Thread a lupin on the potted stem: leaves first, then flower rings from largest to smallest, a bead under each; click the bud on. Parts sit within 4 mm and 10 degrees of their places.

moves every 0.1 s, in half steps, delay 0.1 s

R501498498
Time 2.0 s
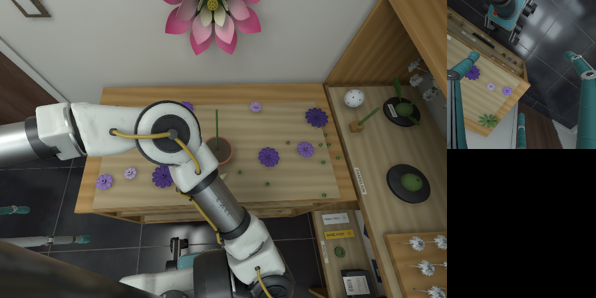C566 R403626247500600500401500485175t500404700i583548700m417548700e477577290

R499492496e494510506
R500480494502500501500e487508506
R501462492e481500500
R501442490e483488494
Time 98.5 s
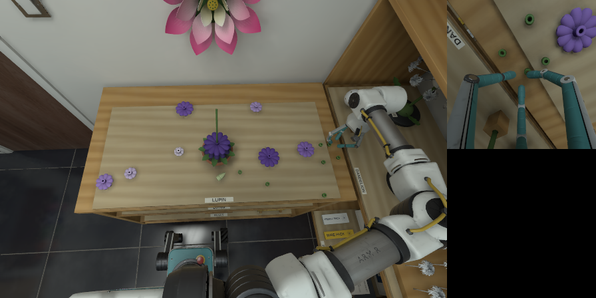C566 R625700348499600500446500584025t500481700i516509699m483510699e603608259

R499512497
R501504498
R503500497i501500500
R505500497
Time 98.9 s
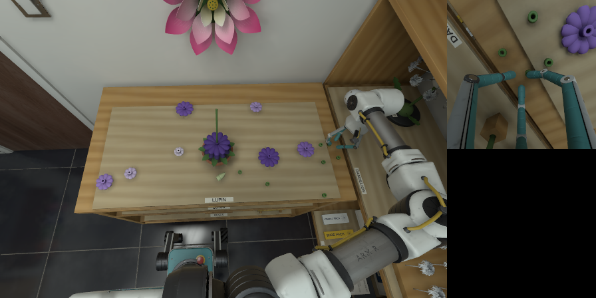C566 R625702348499600500446500584026t500481700i517510699m483510699e603609259

R508498496
R508492496
R503484497
R492466497
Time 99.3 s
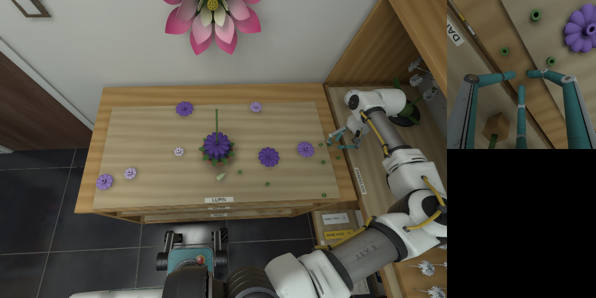C566 R626702348499600500446500584026t500481700i517510699m483510699e603609260

R482450498501500498500e500484500
R473446497
R470450496
R476466496
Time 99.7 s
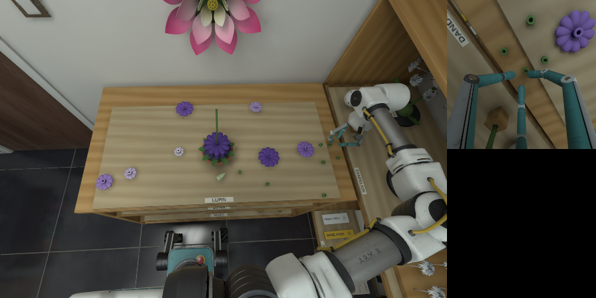C566 R623694348500600500446500584026t500481700i517510699m483510699e603606257

hold
hold
hold
hold
R497500497500486500500
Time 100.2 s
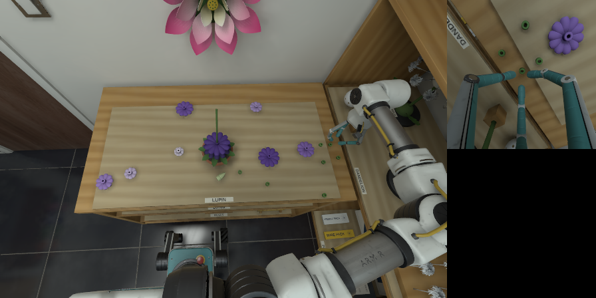C566 R622692348500600500446500584026t500481700i517510699m483510699e604606257

R497506497500470500500
R497510497500458500500
R499510497500454500500
R499510497500452500500
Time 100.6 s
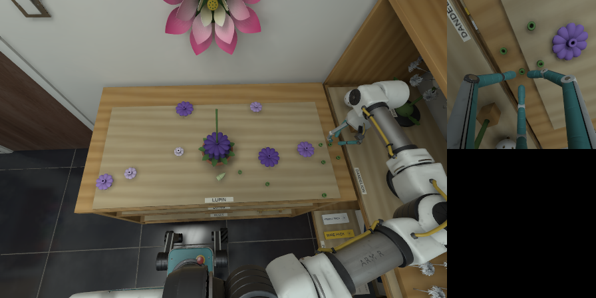C566 R622694348500600500431500573026t500481700i517510699m483510699e603607257

R497510495500452500500
R497510497500452500500
R497510497500454500500
R497510497500454500500
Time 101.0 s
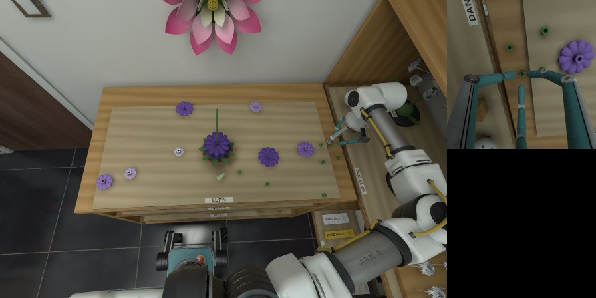C566 R622696348500600500414500552026t500481700i517510699m483510699e603607257

R497510497500452500500e496498507
R497510497500452500500
R497508497500452500500
R497510497500454500500
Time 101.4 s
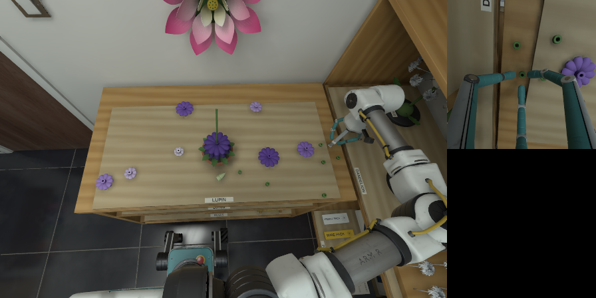C566 R622698348500600500404500527026t500481700i517510699m483510699e603607258

R497510497500454500500
R497510497500454500500
R499512497501458498500
R499520497503470499500
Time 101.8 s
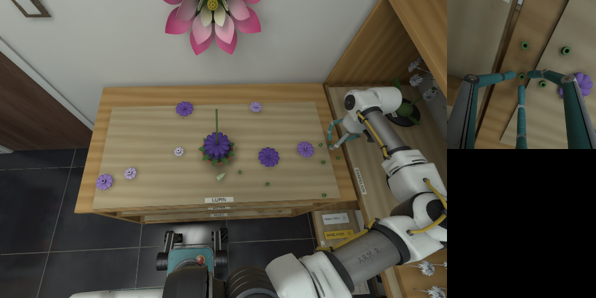C566 R622700347500600499400500502026t500481700i517510699m483510699e603608258

R499526497
R497520497
R497510497500500500500
hold
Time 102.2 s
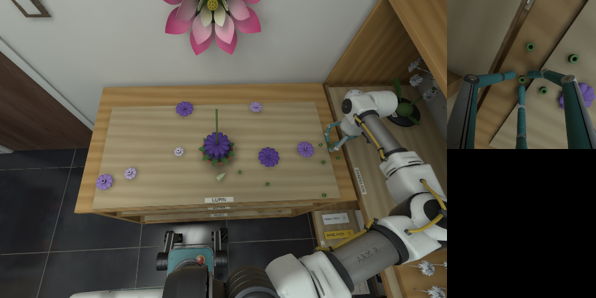C566 R622704347500600500400500495026t500480700i517509699m483509699e603609258

hold
hold
Rt500505500i496498500m504498500
hold
Rt500505500
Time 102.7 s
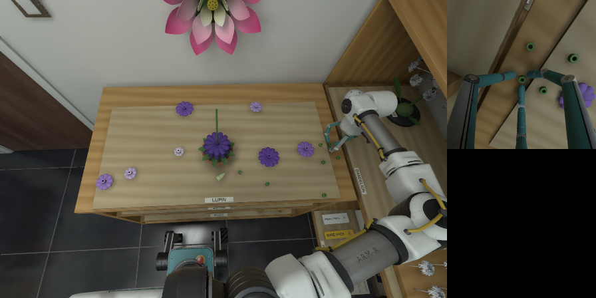C566 R622704347500600500400500495020t500483700i515508699m486508699e603609258

Rt500505500i496498500m504498500
Rt500505500i496498500m504498500
Rt500505500i496498500m504498500
Rt500506500i496498500m504497500
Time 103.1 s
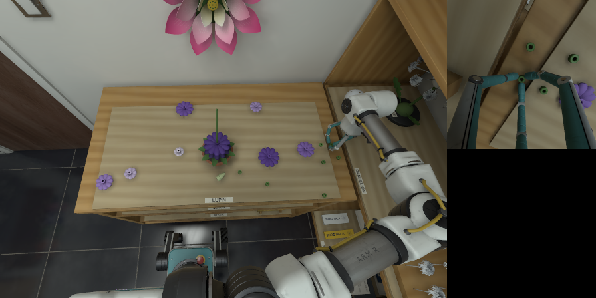C566 R622704347500600500400500495013t500487700i512506700m489507700e603609258

Rt500504499i496498499m504498499
Rt500504498i495498498m505497498
R497502497
R497494497m504498498
R497478497
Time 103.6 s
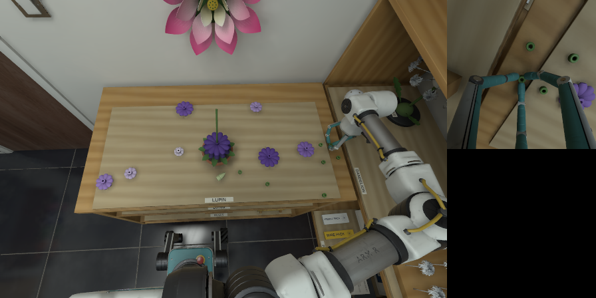C566 R622704348500600500400500495012t500488699i511506699m489506699e603609258

R491452497
R480422496500498500500e502480494
R460400493e504476489
R440386490e504476480
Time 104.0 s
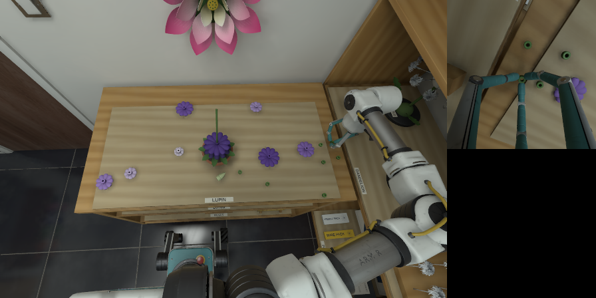C566 R619694347500600500400500495012t500488699i511506699m489506699e604607256

R419380490500498500500e506478483
R407378488e502478488
R399382487500496500500e499478496
R397384486e496474499
